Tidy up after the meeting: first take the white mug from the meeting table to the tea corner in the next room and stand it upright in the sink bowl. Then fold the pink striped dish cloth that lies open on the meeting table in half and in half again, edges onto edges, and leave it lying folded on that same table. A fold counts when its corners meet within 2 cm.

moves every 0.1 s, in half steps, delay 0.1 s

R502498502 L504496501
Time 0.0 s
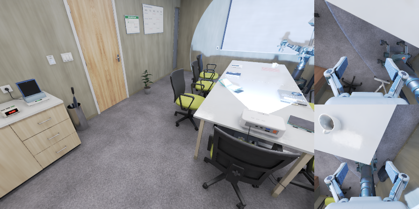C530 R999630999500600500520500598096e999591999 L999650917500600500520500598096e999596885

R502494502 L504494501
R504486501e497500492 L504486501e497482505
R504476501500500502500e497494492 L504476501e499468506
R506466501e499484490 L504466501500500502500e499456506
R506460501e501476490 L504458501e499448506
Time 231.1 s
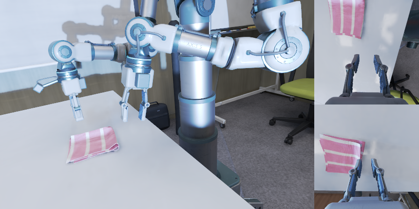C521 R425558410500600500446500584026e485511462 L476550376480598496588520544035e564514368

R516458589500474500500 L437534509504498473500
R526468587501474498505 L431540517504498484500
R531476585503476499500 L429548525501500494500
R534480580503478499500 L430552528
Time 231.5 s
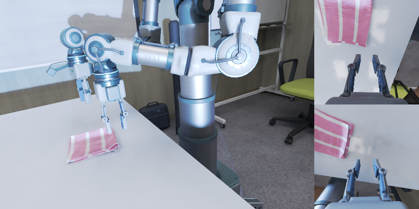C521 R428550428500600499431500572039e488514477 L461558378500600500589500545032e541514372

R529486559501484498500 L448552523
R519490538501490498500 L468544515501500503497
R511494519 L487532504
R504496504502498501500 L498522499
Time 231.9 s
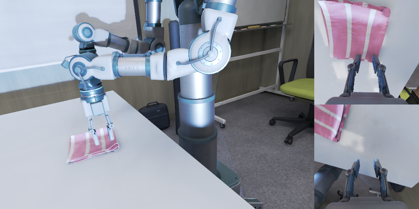C521 R433547441500600499423501563039e493515489 L450569382501600500590499544030e529512375

L503514499
L503508499
R503498499
hold
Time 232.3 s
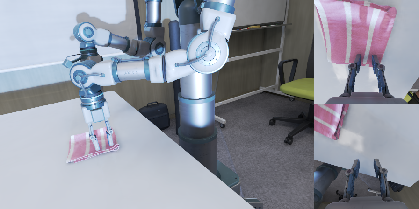C521 R433547442500600500422500563038e493515490 L449573383501600500590499544029e528512375

hold
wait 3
R504496497
hold
R504496497
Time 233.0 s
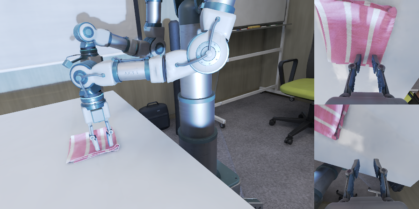C521 R433547442500600500422500563039e493515490 L449573383500600500590500544029e529512375

hold
hold
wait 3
L502498501500500500496
hold
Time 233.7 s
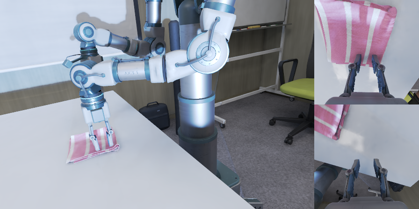C521 R433547442500600500422500563038e493515490 L449573382500600500590500544029e529512375

L504498500
hold
hold
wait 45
L502498501500500500497
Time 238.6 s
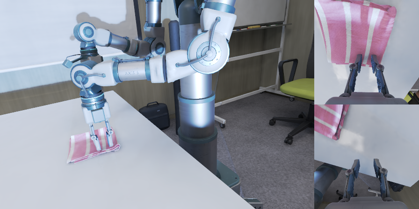C521 R433547442500600500422500563038e493515490 L449573383500600500590500544025e529512375

L502496501500500500508
hold
L503498499
hold
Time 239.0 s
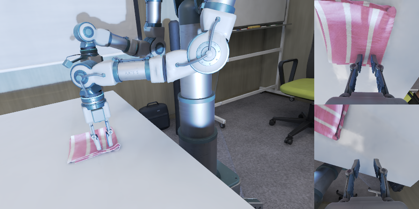C521 R433547442500600500422500563038e493515490 L449573383501600500590499544023e529512375

hold
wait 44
L503496499499500502497
L503496499499500502508
L503498499500500500500
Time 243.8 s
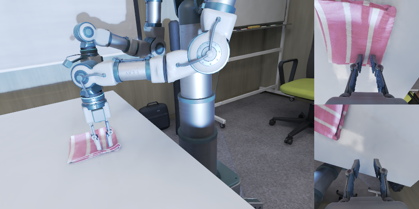C521 R433547442500600500422500563038e493515490 L449573383500600500590500544020e529512375

hold
L502498501
hold
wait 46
L503492499499500502500
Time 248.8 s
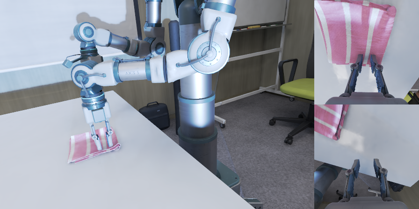C521 R433547442500600500422500563038e493515490 L449573383500600500590500544021e529512375

L503490499498500504507
L501492498
L498494499499500502514
L495496497
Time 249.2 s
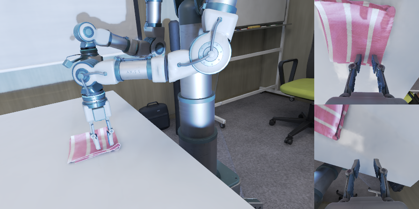C521 R433547442500600500422500563038e493515490 L449572383499600499590502544028e530512375

L493498496499500502508
L494500495
L496500496499500502500
L497504496
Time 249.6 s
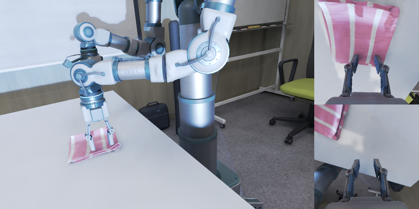C521 R433547442500600500422500563038e493515490 L448573382498600498590503544044e529512375

L500506500
L502504501
hold
hold
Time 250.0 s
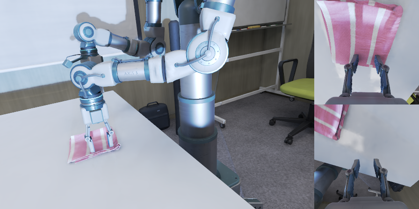C521 R433547442500600500422500563038e493515490 L447574382498600498590503544044e528512375

L503500499502500501497
hold
L503498499
hold
L503498499499500502497
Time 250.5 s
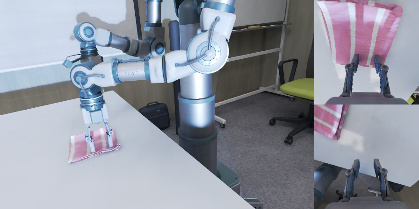C521 R433547442500600500422500563038e493515490 L447574382497600499590503544041e528512375

L504498500
L504500500500500500497
L504498500
L504498500
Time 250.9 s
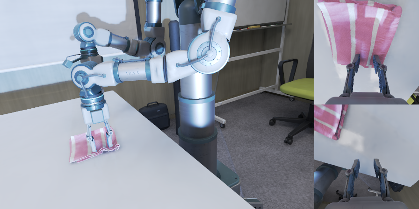C521 R433547442500600500422500563038e493515490 L448574382497600499590503544036e529512375

hold
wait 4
L504498502
hold
hold
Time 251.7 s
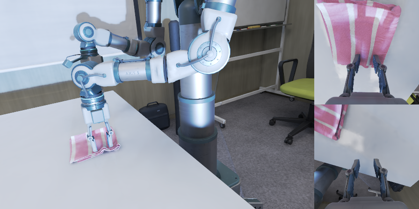C521 R433547442500600500422500563038e493515490 L448574382497600499590503544035e529512375

hold
R497504487500488500497
R490510471500474500500
R483518454500460500490
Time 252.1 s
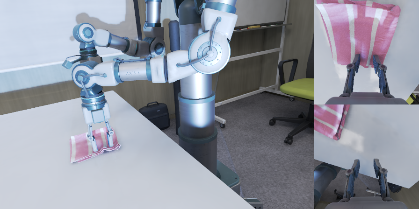C521 R433548440500600500418500558036e492515490 L448574382497600499590503544035e529512375

R477524439500448500485
R475528434500442500500
R476528432500440500492
R476526432498440499500
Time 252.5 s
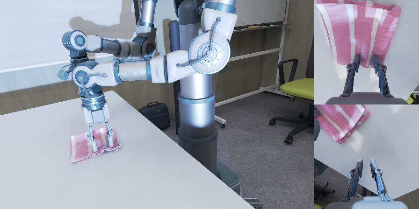C521 R428554427500600501403500523018e482513486 L448574382497600499590503544035e529512375

R476526432497440501495
R478528433497444501500
R480530437499448502500
R485530445499458502500
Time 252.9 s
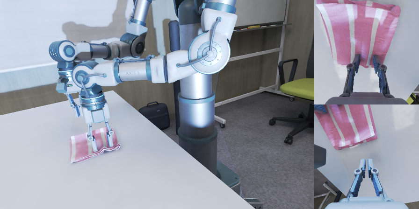C521 R422561413501600501402501481006e470509479 L448574382497600499590503544035e529512375

R491532455497468501494
R495532464497476501500
R498532472497482501500
R499530484500490500500
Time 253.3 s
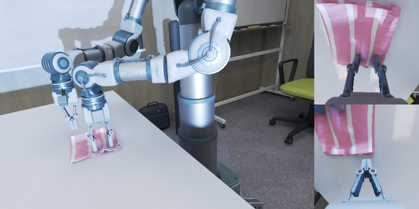C521 R420568405500600500408501460000e464506471 L448574382497600499590503544035e529512375

R501526494500496500500
R501520498
R502518501
R502512501
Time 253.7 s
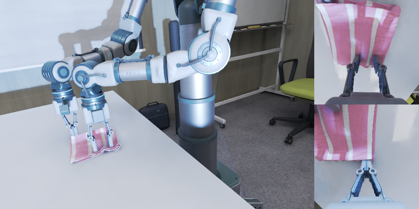C521 R420575402501600500410501456000e464505468 L448574382497600499590503544035e529512375

R502506501
hold
R502502501
hold
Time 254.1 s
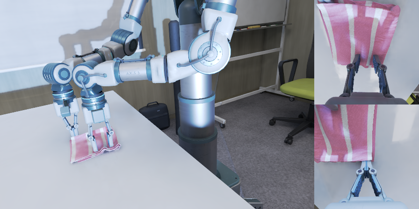C521 R420576402500600500410500456000e464505468 L448574382497600499590503544035e529512375

hold
L503500499500500500503
L503500499500500500506
L504500500
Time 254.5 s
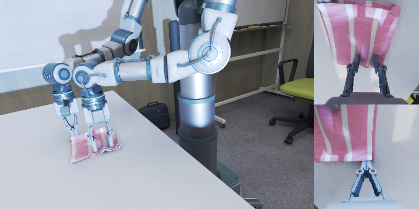C521 R420576402500600500410500456000e464505468 L448574382497600499590503544036e529512375

L504498502501500498500
L504498502
L504500502
L504500500501500498500
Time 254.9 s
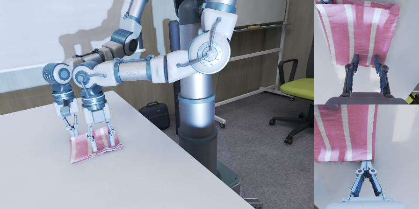C521 R420576402500600500410500456000e464505468 L449574382498600499590502544041e529512375

L505498498501500498503
L505498498
L505500498
L505500498501500498500
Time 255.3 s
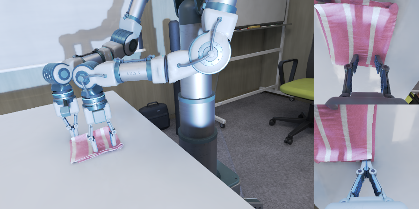C521 R420576402500600500410500456000e464505468 L449574382499600499590501544045e530512375

hold
L504498497
hold
hold
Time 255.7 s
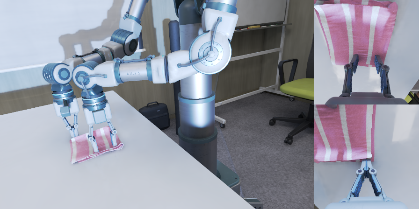C521 R420576402500600500410500456000e464505468 L450574382500600500590500544045e530512375

L503500499
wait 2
R502496501 L503496499
R501490503 L503492499
R501480503 L503488499
R503470504500500500510 L502486501
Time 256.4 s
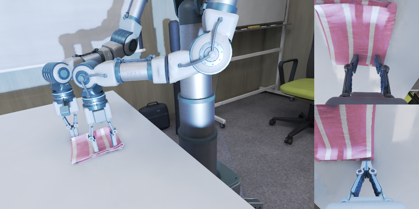C521 R420575403501600500410501456000e464505468 L450573382500600500590500544044e530512375

R504464511500502500506 L501484498
R505460522500504500512 L501486494498500499512
R509452545500508500500 L502492483496500498500
R512444566500512500521 L501498476495498497520
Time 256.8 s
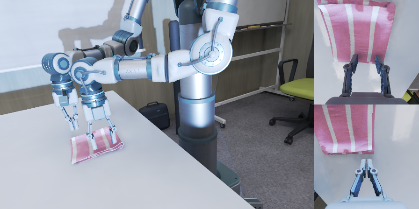C521 R420568405500600500410500457002e464506472 L450571381500600499590500544047e530512374

R515440577500514500500e522514564 L501500471495498497500
R514440579501516498506 L502500474495500497509
R514446572503514499500 L501502476495500497500
R511456559503510499500 L502506479
